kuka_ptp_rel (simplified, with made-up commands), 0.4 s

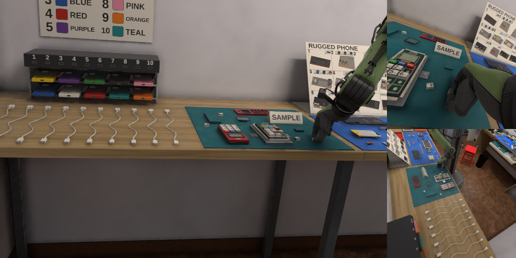R joints -50 41 119 -93 158, 107 -436 0, 17 -14 -98, -62 -79 1, 4, tips 17 32 106, 18 58 108, 6 44 74, -10 40 66. Torso joints 759. Base. Camera 981 270 355, -50 -81 -31, -86 50 7

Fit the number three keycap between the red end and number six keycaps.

PTP_REL {A1 -0.17, A2 0.30, A3 0.34, A4 -0.23, A5 0.23}
GRIP(0.3)
SET_thumb({thumb_x 0.3, thumb_y 1.4, thumb_z 0.5})
SET_index({index_x 0.8, index_y -1.4, index_z 0.3})
SET_middle({middle_x 0.1, middle_y 0.1, middle_z -3.6})
SET_ring({ring_x 0.0, ring_y 0.0, ring_z -3.6})
